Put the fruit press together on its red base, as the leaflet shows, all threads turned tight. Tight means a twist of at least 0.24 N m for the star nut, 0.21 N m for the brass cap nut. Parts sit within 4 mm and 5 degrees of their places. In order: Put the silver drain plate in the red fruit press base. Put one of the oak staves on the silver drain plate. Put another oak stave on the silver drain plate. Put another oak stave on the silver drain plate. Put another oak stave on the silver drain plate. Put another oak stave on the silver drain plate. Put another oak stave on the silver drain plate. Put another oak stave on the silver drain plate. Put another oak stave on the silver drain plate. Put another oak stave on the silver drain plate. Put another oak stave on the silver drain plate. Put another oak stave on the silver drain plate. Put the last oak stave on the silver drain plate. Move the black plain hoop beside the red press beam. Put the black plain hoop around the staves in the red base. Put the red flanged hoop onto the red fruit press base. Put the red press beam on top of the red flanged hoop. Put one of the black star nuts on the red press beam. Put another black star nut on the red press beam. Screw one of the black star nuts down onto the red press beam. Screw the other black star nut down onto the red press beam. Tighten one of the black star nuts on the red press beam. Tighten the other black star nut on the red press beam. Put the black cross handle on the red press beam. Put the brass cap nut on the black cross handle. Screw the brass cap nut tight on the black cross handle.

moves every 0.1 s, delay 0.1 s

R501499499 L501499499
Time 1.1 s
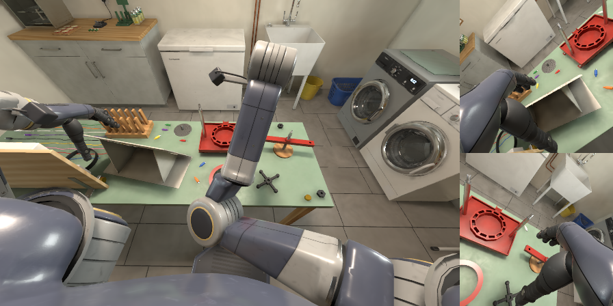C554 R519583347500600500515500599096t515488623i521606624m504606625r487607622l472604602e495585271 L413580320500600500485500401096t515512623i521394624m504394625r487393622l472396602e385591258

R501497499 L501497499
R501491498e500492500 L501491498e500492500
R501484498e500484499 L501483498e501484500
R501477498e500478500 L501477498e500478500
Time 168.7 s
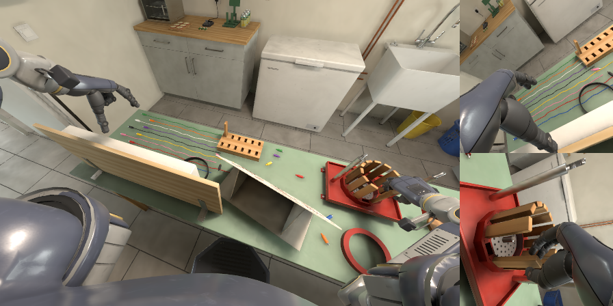C554 R653637305545587518476492597020t515529625i524564625m506564626r490541561l479539557e584627232 L421574339500600500468500405096t515512623i523394624m506394625r490460566l479461560e378569262

R500491499r500500502l500500502
R500476499r500500502
R500460499r500500502
R500448499r500500502
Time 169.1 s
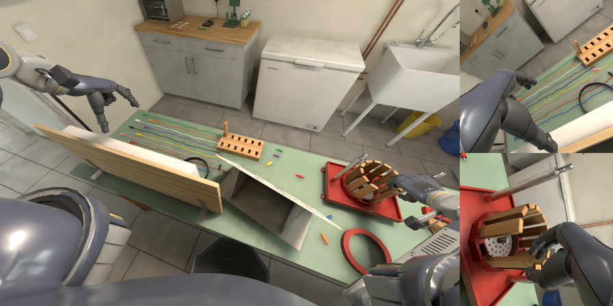C554 R653630305545587518476492597020t515529625i524564625m506564626r490541564l479539559e586626232 L421574339500600500468500405096t515512623i523394624m506394625r490460566l479461560e378569262

R500442499t500501500
R500440499
R494442502500498500500e537471504
R485446509500497500500e533471507
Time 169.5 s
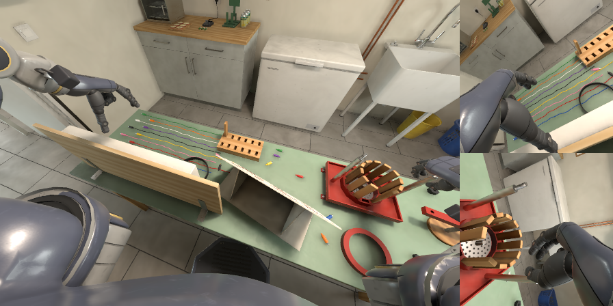C554 R652605305545587518476492597019t515530625i524564625m506564626r490541566l479539559e601618234 L421574339500600500468500405096t515512623i523394624m506394625r490460566l479461560e378569262

R472459516500495500500
R459478524501493500500
R452492529501491499500
R450499531500491499500
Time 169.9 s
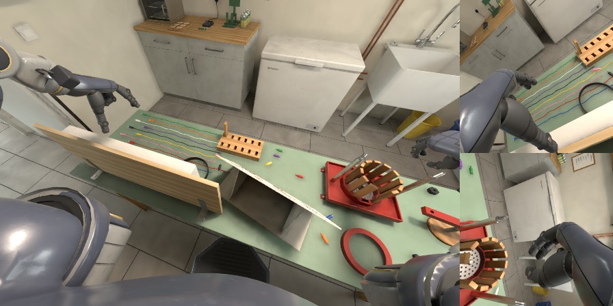C554 R638590314544587523467492594019t515530625i524564625m506564626r490541566l479539559e610609239 L421574339500600500468500405096t515512623i523394624m506394625r490460566l479461560e378569262

R450502531500491499500
R450502531501490499500e497501518
R450502530501490499500
R450502530501491499500
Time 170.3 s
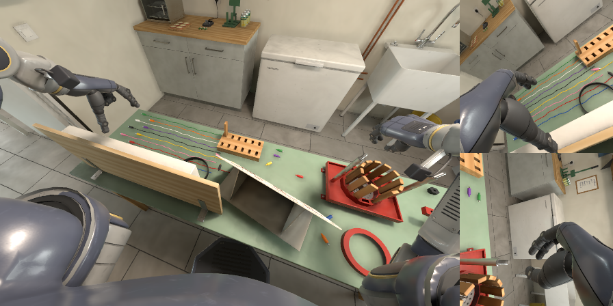C554 R616591328542586529454493589019t515530625i524564625m506564626r490541566l479539559e609609247 L421574339500600500468500405096t515512623i523394624m506394625r490460566l479461560e378569262

R450502531501491500500
R450501531501491500500
R450502530500491499500
R450502530501490499500e495491528
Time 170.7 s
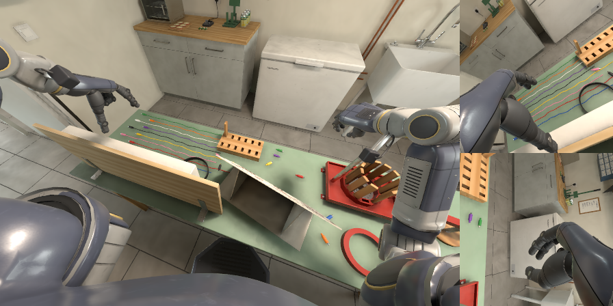C554 R594592343539586535443493582019t515530625i524564625m506564626r490541566l479539559e607608258 L421574339500600500468500405096t515512623i523394624m506394625r490460566l479461560e378568262

R451501530501490499500
R451501530501491499500
R451502530501491500500
R450502530501490500500
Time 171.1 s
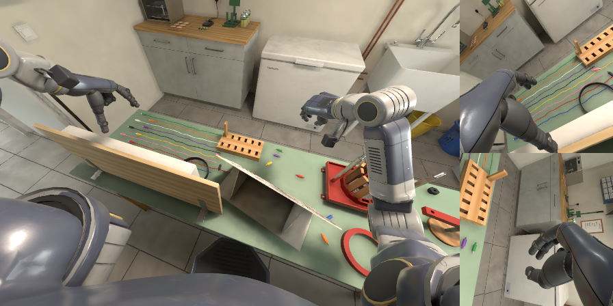C554 R571593356535585540431494573019t515530625i524564625m506564626r490541566l479539560e604604272 L421574339500600500468500405096t515512623i523394624m506394625r490460566l479461560e378568262

R451502530502490499500
R451501530502491499500
R451502530501491500500
R451501531501490500500e479483528
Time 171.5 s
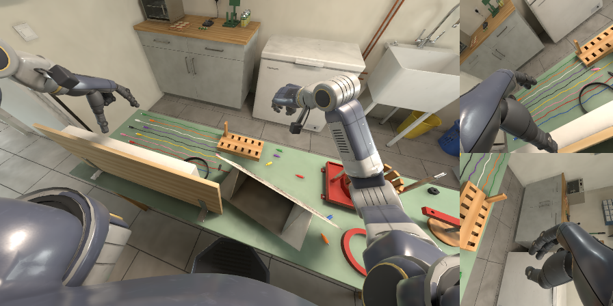C554 R549594370530584545422494562019t515530625i524564625m506564626r490541566l479539560e596599285 L421574339500600500468500405096t515512623i523394624m506394625r490460566l479461560e378568262

R452501531502490499500
R452502531502491500500
R451502530502491500500
R452501530502490500500
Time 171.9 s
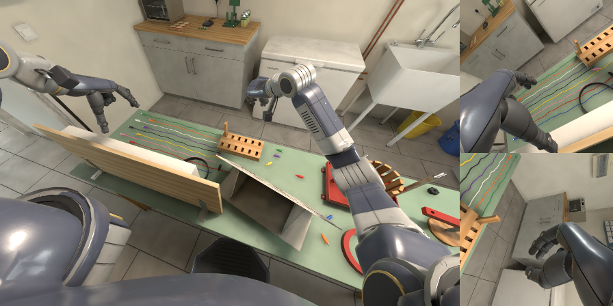C554 R527595385524583550414494550019t515530625i524564625m506564626r490541566l479539560e585592297 L422574339500600500468500405096t515512623i523394624m506394625r490460566l479461560e378569262

R452502531502490500500
R453504531501491500500
R457514528501492500500
R465530523502493500500
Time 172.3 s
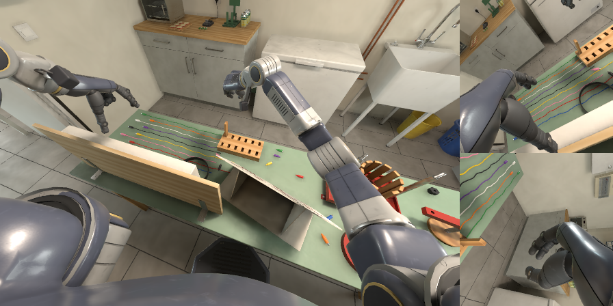C554 R505597398517583554408495538019t515530625i524564625m506564626r490541566l479539560e568583306 L422574339500600500468500405096t515512623i523394624m506394625r490460566l479461560e378569262

R478545515502495500500
R491554506e488516495
R500559501
R503559499
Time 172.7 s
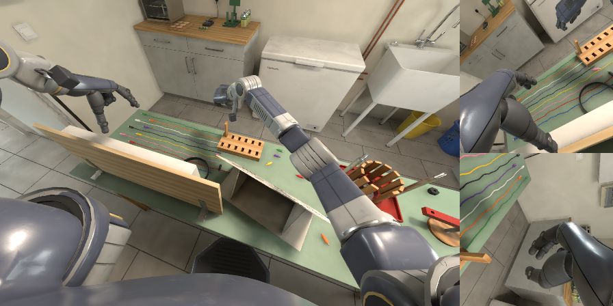C554 R496617404515582555405495532019t515530625i524564625m506564626r490541566l479539560e557585307 L422574338500600500468500405096t515512623i523394624m506394625r490460566l479461560e378568262

R503552498
R502538498
R501523498
R501509499
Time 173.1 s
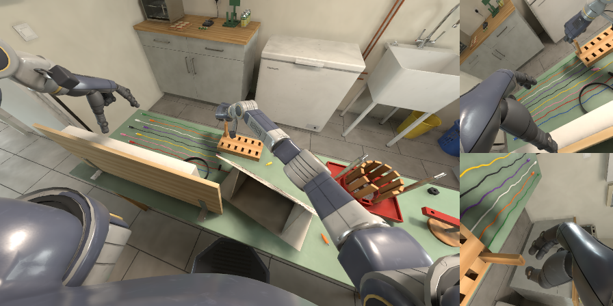C554 R496637404514582556406495532019t515530625i524564625m506564626r490541566l479539560e554593303 L422574338500600500468500405096t515512623i523394624m506394625r490460566l479461560e378568262

hold
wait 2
R501499498
R501500498
R502505499498498500500
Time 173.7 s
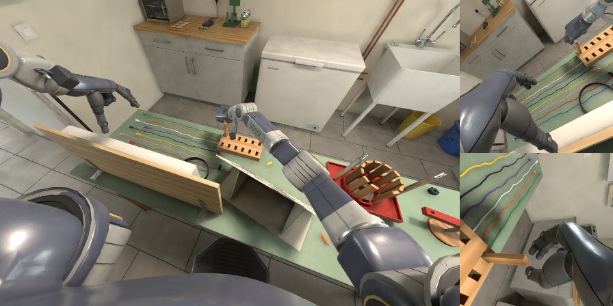C554 R496639404514582556406495532019t515530625i524564625m506564626r490541566l479539560e553594303 L422574339500600500468500405096t515512623i523394624m506394625r490460566l479461560e378568262

R501510499497497499500
R500511498
R501511498t500505500i500496500m500495500
R501507498i500495500
